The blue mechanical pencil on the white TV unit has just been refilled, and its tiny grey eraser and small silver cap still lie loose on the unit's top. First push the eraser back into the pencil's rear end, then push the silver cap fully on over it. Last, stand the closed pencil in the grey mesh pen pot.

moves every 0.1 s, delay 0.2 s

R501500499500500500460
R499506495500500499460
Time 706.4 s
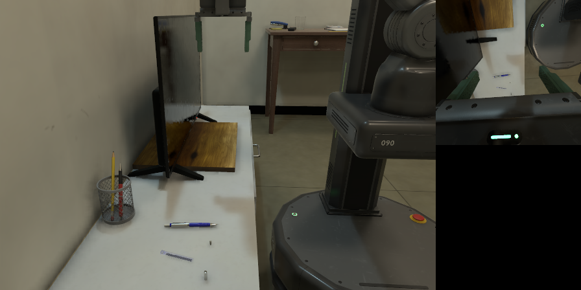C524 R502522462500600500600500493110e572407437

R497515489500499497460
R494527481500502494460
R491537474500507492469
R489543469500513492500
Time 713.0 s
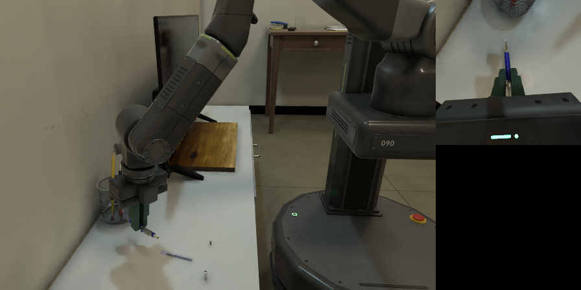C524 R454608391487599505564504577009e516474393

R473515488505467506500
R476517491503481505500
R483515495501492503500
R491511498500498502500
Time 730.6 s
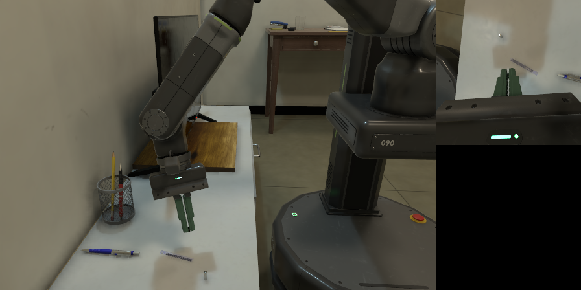C524 R483604383514595472402511485003e517464399

R482499497496545506500
R480501498496538506500
R480502499496528506500
R488502500498515503500
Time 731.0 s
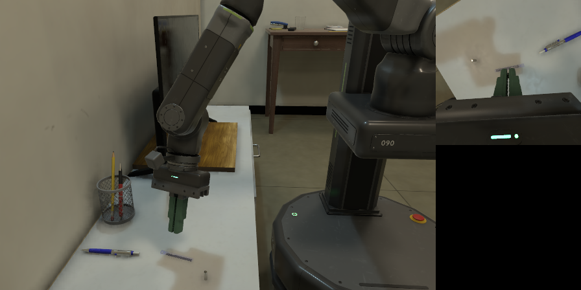C524 R474603382481594470418502558003e519461398

R496500500499505501500
hold
hold
hold
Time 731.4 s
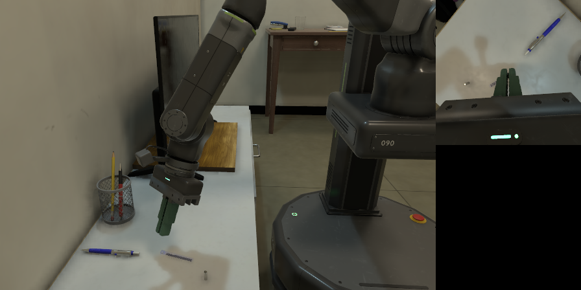C524 R470604382472592472431501572003e519462397

hold
R500499500500501501500
R496501497499505502500
R490504494498513505500
R485507492496521509500
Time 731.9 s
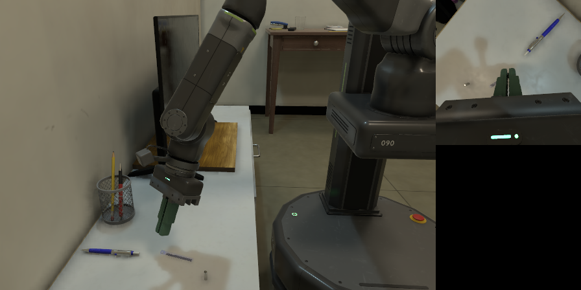C524 R470604381471591472432501573003e519462397

R483508493495528512500
R484508498495532512500
R487507504496533512500
R493506508497530512500
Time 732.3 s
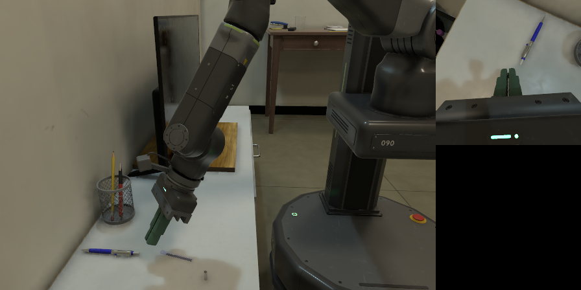C524 R462608379448583483467499594003e519468391

R498504510499525510500
R501502508499518507500
R502501505500510504500
hold
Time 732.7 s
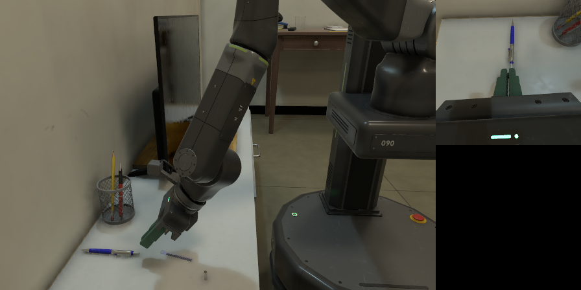C524 R460610382434575501502500600003e520473385

R500499501500500500500
hold
hold
R500506500
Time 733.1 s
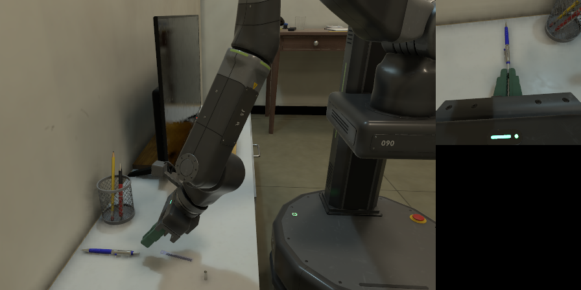C524 R460610382433574505507500600003e520475384

R499511500
R498512500
R497509500
R498505500
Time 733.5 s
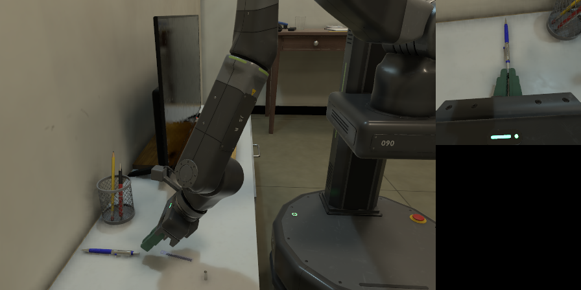C524 R460614382433574505507500600003e519477383

R499502500
hold
hold
hold
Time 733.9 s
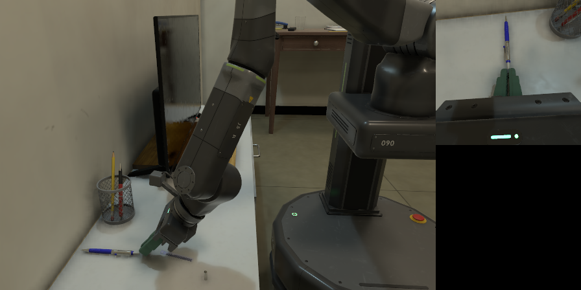C524 R459616382433574505507500600003e518480383

R498500501
R496501501
R495501501
R496500501
R497499501
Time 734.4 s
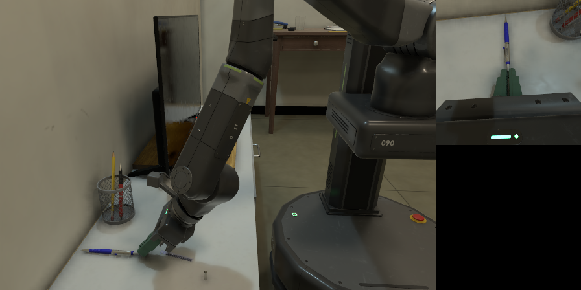C524 R458617382433574505507500600003e518481384

R498498500
R499497500
hold
R499498501
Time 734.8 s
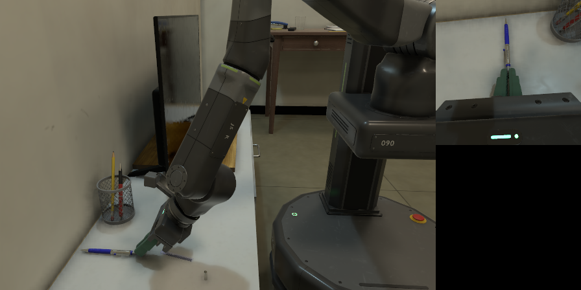C524 R456617383433574505507500600003e517481385

R499498501
R499497500
R499498500
R499499501500500503500
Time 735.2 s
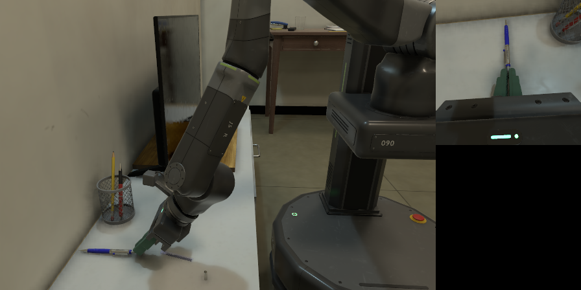C524 R456616383433574505507500600003e517480385

R499499501500500506500
R499499500501500509500
R498499500501500510500
R499500500501500511500
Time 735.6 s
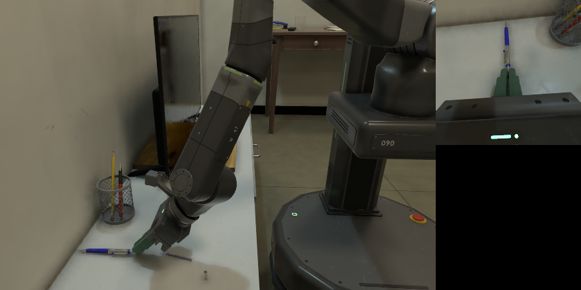C524 R455616383429570504507500600003e518482384

R499500501501500511500
R498499500501500508500
R498499500500501504500
R499499500
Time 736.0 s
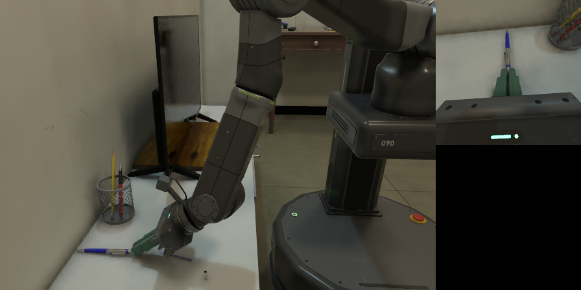C524 R454616383419558505506500600003e519489378

hold
hold
R499499501
R498499501
R498500501500500499500
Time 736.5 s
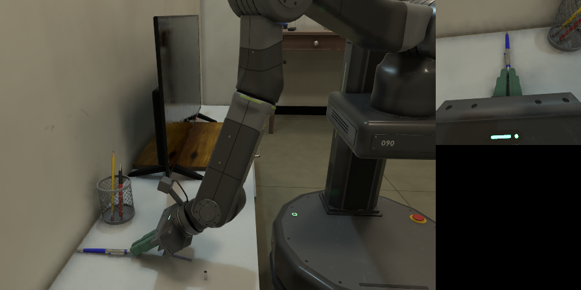C524 R454616383418557506507500600003e519490378

R499500502
R498499502
hold
R499499500
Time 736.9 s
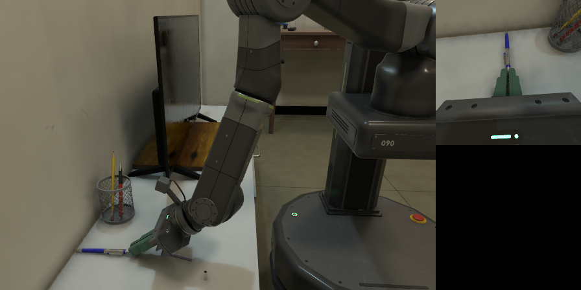C524 R453616383419558506507500600003e519490379

R499499500
hold
hold
hold
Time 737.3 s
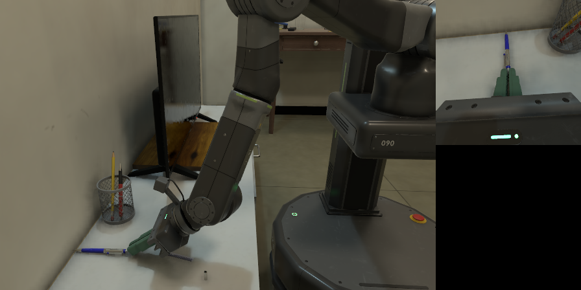C524 R452616383419558506507500600003e518490379

R499499500
R498499500
R497499501
R496498501
hold
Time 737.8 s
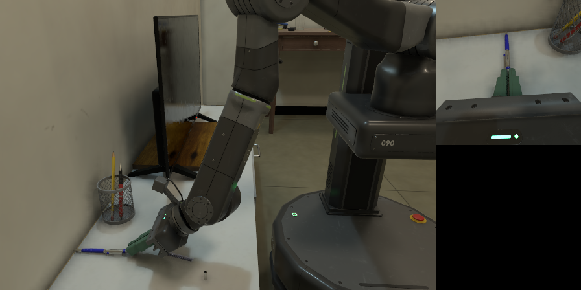C524 R451616383419558506507500600003e518490379

hold
R498499500
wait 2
R499499500
R501499500
R504499500
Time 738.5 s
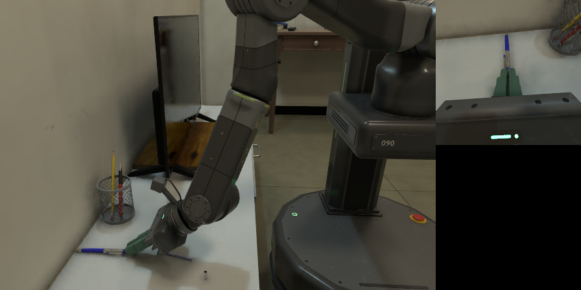C524 R451616383419558506507500600003e518489380

R506499500
R506499500
R505499500
R503499500
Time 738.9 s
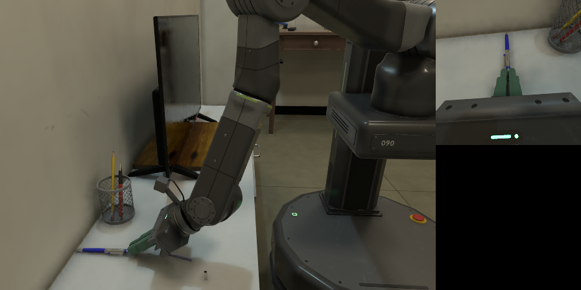C524 R453616383419558506507500600003e518490379

hold
hold
R500499500500500500517
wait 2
R501499501
